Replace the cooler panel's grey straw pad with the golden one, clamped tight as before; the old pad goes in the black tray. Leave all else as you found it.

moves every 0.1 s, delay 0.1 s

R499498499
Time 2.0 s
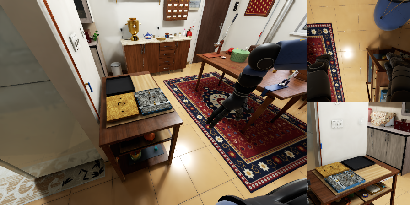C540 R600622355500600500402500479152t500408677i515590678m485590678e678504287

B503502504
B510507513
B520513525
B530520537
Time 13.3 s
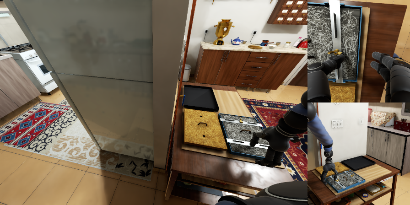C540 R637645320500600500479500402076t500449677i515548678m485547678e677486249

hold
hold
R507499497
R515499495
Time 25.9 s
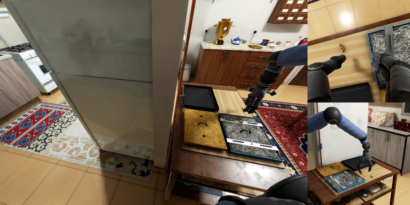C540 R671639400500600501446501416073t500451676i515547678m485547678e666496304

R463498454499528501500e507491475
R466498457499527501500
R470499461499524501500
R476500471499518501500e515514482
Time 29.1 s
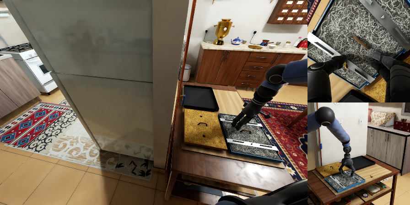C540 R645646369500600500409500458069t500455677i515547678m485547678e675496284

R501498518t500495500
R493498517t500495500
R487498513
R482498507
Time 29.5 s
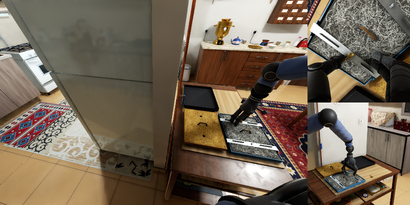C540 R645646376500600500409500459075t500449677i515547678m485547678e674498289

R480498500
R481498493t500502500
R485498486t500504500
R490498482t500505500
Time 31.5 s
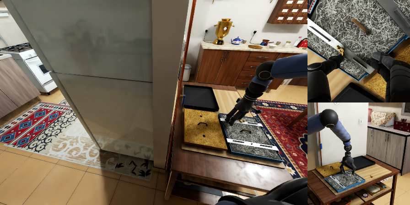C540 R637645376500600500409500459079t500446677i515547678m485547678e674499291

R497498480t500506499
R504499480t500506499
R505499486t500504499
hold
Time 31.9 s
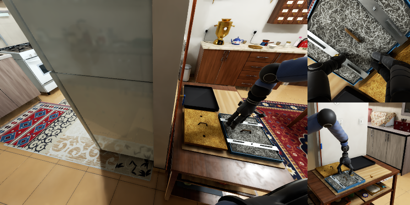C540 R637645369500600501409500458072t500453676i515547678m485547678e676498286

hold
Rt500499501
R500498499t500498501
R506498496t500497501
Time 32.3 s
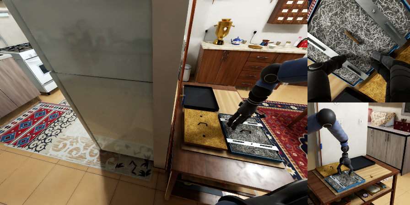C540 R637645368500600500409500458070t500454676i515547678m485547678e676498285

R514499494t500496501
R518499498e501498496
R518498505t500496500
R514498511t500496500
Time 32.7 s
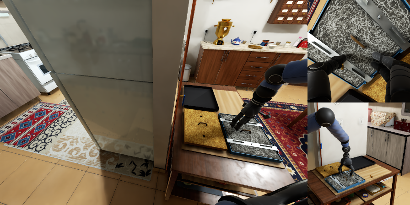C540 R643645368500600500409500458071t500453677i515547678m485547678e676497283

R509498516t500495500
R501498518
R494498517
R487498513
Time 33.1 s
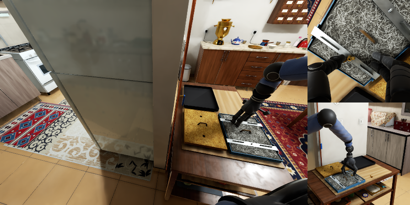C540 R646645375500600500409500459076t500449677i515547678m485547678e675499286

R482498508
R480498500t500502500
R481498493t500503500
R485498486t500505500
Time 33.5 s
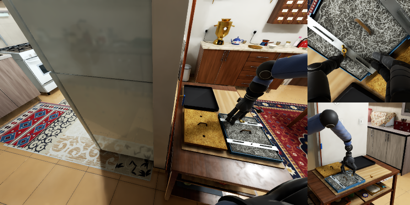C540 R639645377500600500409500459078t500446677i515547678m485547678e674500291

R490498482
R497499480t500506499
R504499480t500506499
R511499483
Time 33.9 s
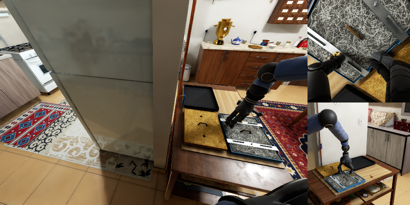C540 R636645370500600501409500458073t500451676i515547678m485547678e676500287

R516498489e501495490
R519498497
R518498505t500497501
R514499511t500496501
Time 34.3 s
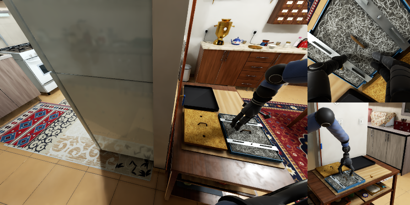C540 R643645367500600500409500458069t500456676i515547678m485547678e676497283

R509499516t500495501
R502498518t500494501
R494498517
R487498514t500496500
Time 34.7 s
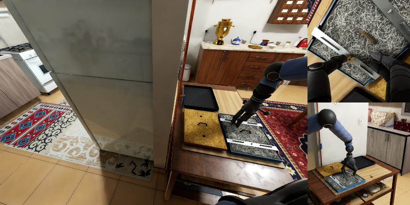C540 R646645374500600500409500459073t500451677i515547678m485547678e676499286

R482498509
R480498501
R481498494t500502500
R486497498
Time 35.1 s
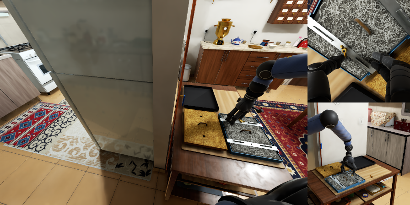C540 R639645377500600500409500459076t500449677i515547678m485547678e675501291

R493495507
R502496507
R510498502500499500500t500502498i500497497m500497496
R516498498500487500500t500508491i500489485m500488484e500496496
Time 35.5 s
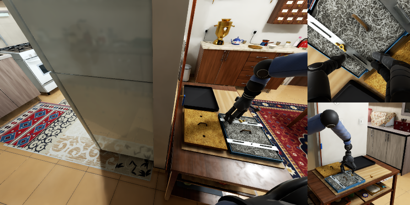C540 R638644379500600500409500458074t500451677i515547678m485547678e674500293

R519497496500473500500t500512485i500488482m500488483e497490496
R520497496501463500500t500512484i500489486m500489487e495487497
R520498497501458500500t500510490i500490494m500490495e493486500
R518499497500459500500i500490499m500490499e492487503
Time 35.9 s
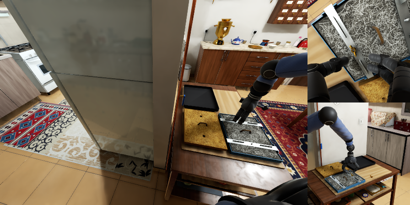C540 R646644378500600500436500424046t500464661i515533661m485533661e672496291

R515499497500462500500t500503499i500488500m500488500e493489503
R510498497501472500500t500504500i500495500m500495500e495493503
R505497498t500505500i500495500m500495500
R500498499500498500500t500507500
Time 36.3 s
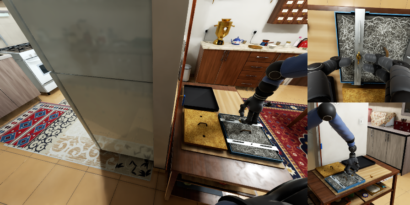C540 R652644377500600500478500402029t500470659i515522660m485522660e669490291

hold
Rt500505500
Rt500501500
R499501499t500501499i500498499m500498499
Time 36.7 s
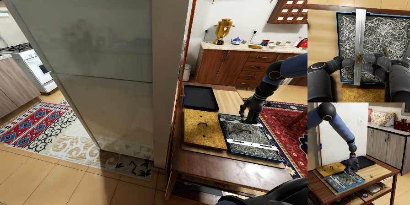C540 R652644377500600500479500402021t500477659i515520660m485520660e669489291

R500505500500501500500i500499500m500499500
R500509501t500502499i500498499m500498499
R499511500501501500500t500502500i500501500m500501500
R499511499t500502501i500501500
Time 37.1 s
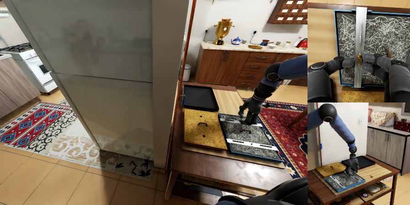C540 R652648378500600500478500403018t500478658i515519660m485518660e669491293

R499509499
R499506499
hold
hold
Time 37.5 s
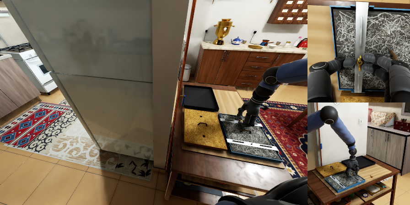C540 R652652378500600500477500403018t500479659i515520660m485519660e671495294

Rt500504500i500496500m500496500
Rt500505500i500495500m500495500
Rt500505500m500495500
Rt500504500i500495500m500495500
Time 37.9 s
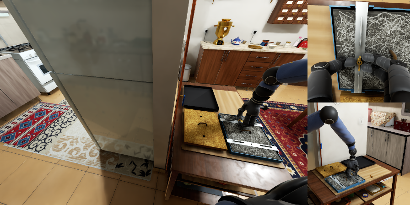C540 R652652378500600501477500403011t500483659i515516660m485516660e671495294

Rt500503500i500495500m500495500
Rt500498500i500495500m500495500
Rt500500498i500500499m500499499
Rt500503497i500499498m500499498
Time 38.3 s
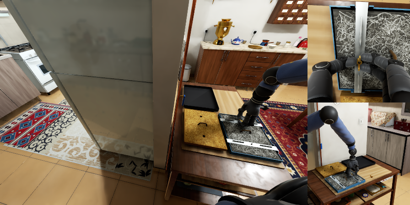C540 R652652378500600500477500403006t500483659i515512661m485512661e671495294

Rt500506497i500499498m500498498
Rt500505498i500498499
Ri500497499m500497499
Ri500496499
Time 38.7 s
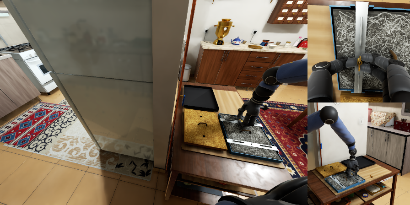C540 R652652378500600500477500403005t500485658i515513660m485513660e671495294

hold
Rm500496498
hold
hold
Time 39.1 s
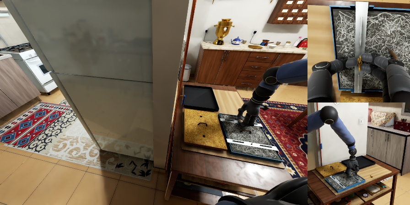C540 R652652378500600500477500403005t500485658i515513660m485513660e671495294

R499494499
R499489500
R501485502
R503486507
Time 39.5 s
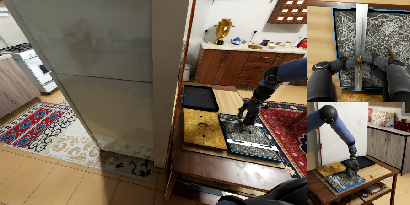C540 R652649378500600501477500403005t500485658i515513660m485512660e670494293

R507491519
R512496530
R517499539e494517529
R519498545500499499500e491517533
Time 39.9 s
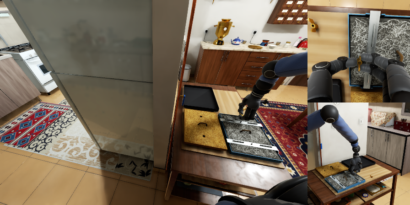C540 R657646389499600500477500403005t500485658i515513660m485512660e668494298

R519498546e486513537
R519497545
R518501542501499500500
R515510537
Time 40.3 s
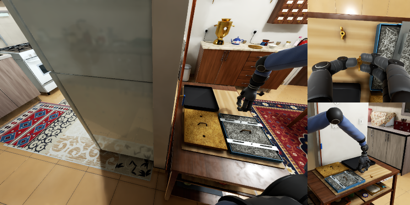C540 R665646409500600499478499402005t500485658i515513660m485512660e662498312

R511519527
R506524514
R502522504
R500515499
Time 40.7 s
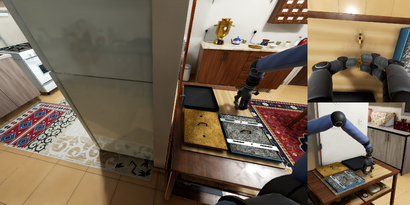C540 R670656419499600499479499402005t500485658i515513660m485512660e657505325

R500507498t500502499i500498499m500498499
R499501499t500501500i500499500m500499500
Rt500499500i500501500m500501500
R499499499t500497500i500503500m500503500
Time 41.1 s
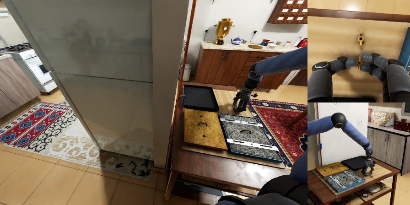C540 R670659419500600500479500402006t500484658i515513660m485513660e657508326

Rt500496500i500505500m500504500
Rt500495500i500506500m500506500
Rt500495500i500506500m500506500
Rt500495501i500506501m500506501
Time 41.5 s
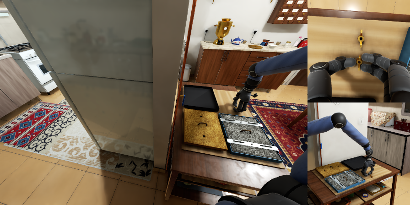C540 R670659419500600500479500402014t500480658i515517659m485517660e657508326

hold
hold
hold
hold
R499491499t500498501i500502501m500502500
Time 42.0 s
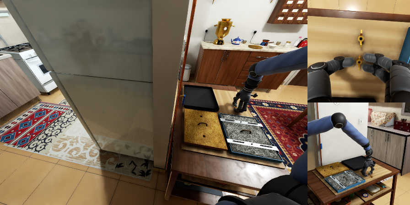C540 R670659419500600500479500402021t500477658i515521660m485521660e657508326

R499482498
R498473496t500501500i500499500m500499500
R496468492i500499500m500500499
R491469484t500503499i500498499m500498500
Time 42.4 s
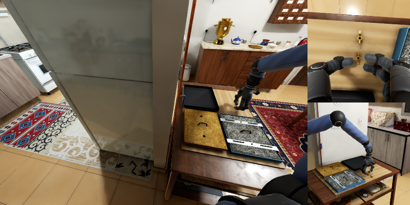C540 R669651418500600500479500402023t500476659i515522660m485522660e657504323

R487474475t500502500i500498500m500498500
R482484465t500501499i500498499m500499500e505482479
R478492457t500503499i500497499m500498499e498474481
R474495450t500499500i500499500m500499500e502478477
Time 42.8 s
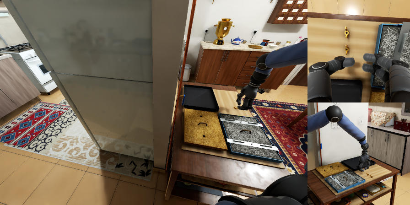C540 R663643406500600501479501402019t500479658i515520660m485520660e660495313

R471496445t500501500i500499500m500498500e510486469
R471499444t500499501i500501501m500500501e513493468
R472499444e511493470
R471499444e509492471
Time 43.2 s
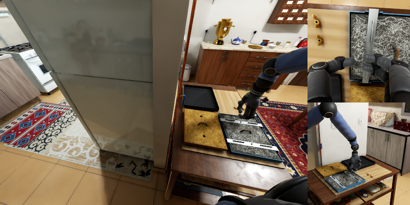C540 R651642383500600501479501402018t500479658i515519660m485519660e663486298

R470498444e506492473
R470498443e504491474
R471498444e503491475
R473499448e502492479
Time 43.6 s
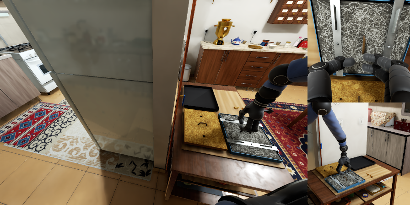C540 R638642359500600501479501402018t500479659i515520660m485519660e666480284

R476499454e500493483
R482499465
R488500477
R494500488
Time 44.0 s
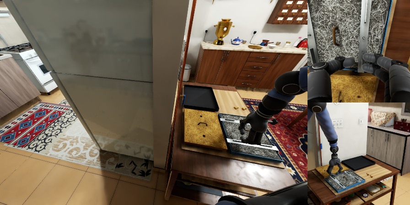C540 R629642341500600501479501402018t500479659i515520660m485519660e666476276

hold
R499499499
hold
hold
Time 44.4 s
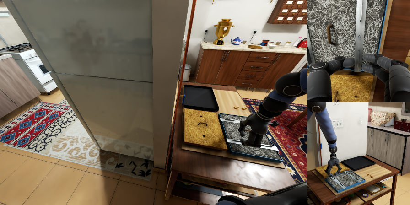C540 R628643340500600500479500402018t500479659i515520660m485519660e666476275

R500503499
R500509499
R500513499
R500514499
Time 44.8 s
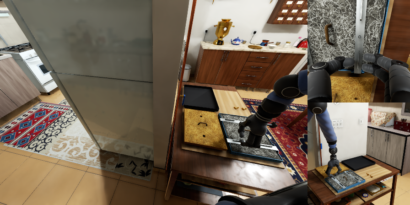C540 R629646340500600500479500402018t500479659i515520660m485519660e667478276

R500513499
R499511499
R499507499
hold
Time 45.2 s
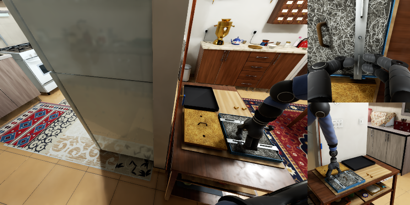C540 R629652339500600500479500402018t500479659i515520660m485519660e670483279

hold
Rt500505500i500495500m500495500
hold
Rt500505500i500495500m500495500
Rt500504500i500495500m500495500
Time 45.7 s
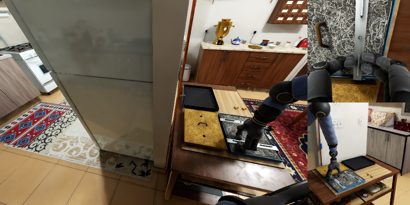C540 R629652339500600500479500402012t500482659i515517660m485516660e670484279

Rt500503500i500495500m500495500
Rt500503500i500495500m500495500
Rt500504500i500495500m500495500
Rt500500499i500498499m500499499
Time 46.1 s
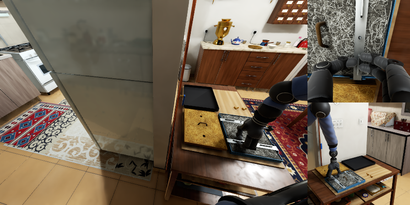C540 R629652340500600500479500402002t500486659i515511660m485511660e670484279

R499499499t500505496i500496497m500495497
Rt500510492i500492494m500491494
Rt500514491i500489493m500489493
Rt500512492i500490494
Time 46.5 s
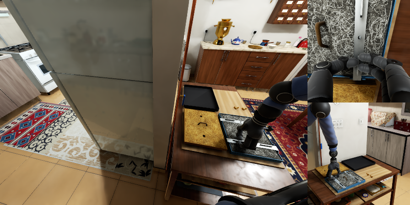C540 R629652339500600500479500402000t500488657i515509659m485509659e670484279

Rt500512493i500489495m500489495
R499498499
hold
R499497499m500489494
R499492499
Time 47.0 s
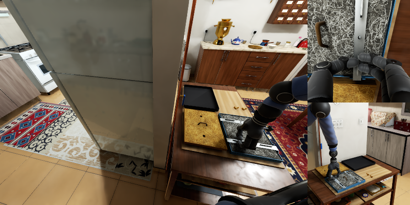C540 R629652339500600500479500402000t500488657i515509659m485509660e670484279

R499488499
R500485499
R500483501e494488496
R502482508
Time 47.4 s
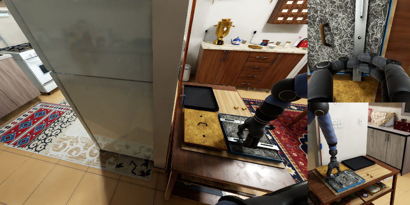C540 R628648339500600500479500402000t500488657i515509660m485508659e668481277

R506485518
R511491532
R515496545
R518499553e499515530
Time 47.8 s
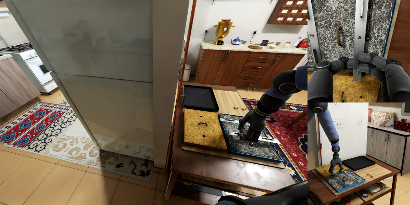C540 R632643348500600500479500402000t500488657i515509660m485508659e667478279

R519499556e497515533
R519498557e496516534
R519498557e493515536
R520498557
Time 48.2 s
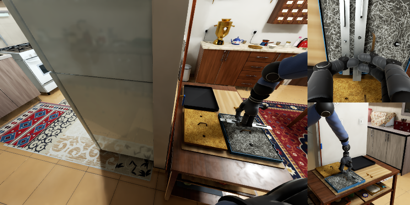C540 R640643372499600499479499402000t500488657i515509660m485508659e665484292

R520498557
R520499557
R518503553
R514513543
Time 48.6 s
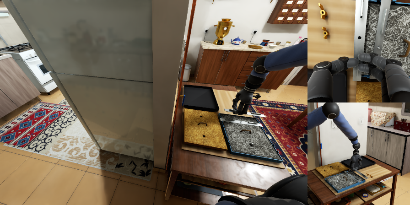C540 R649643398499600499479499402000t500488657i515509660m485508659e659489309

R511523530
R506528516
R502526505
R500518500
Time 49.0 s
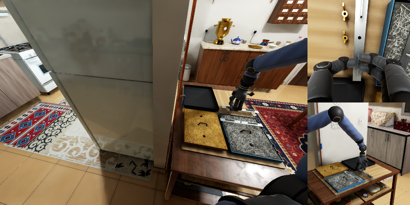C540 R654653412499600499479499402000t500488657i515509660m485508659e655497322

R499509498t500508496i500493496m500493497
R499503498t500502499i500498499m500498499
Rt500499500i500501500m500501500
Rt500498500i500502500m500502500
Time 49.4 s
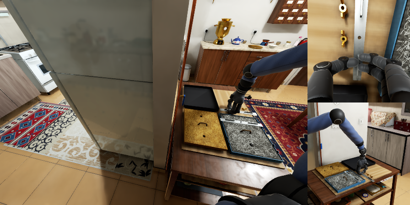C540 R654659413500600500479500402000t500487658i515509660m485509660e655501325

Rt500497499i500504500m500503499
Rt500495500i500507500m500506500
Rt500491500i500511500m500510500
Rt500495501i500511501m500508501
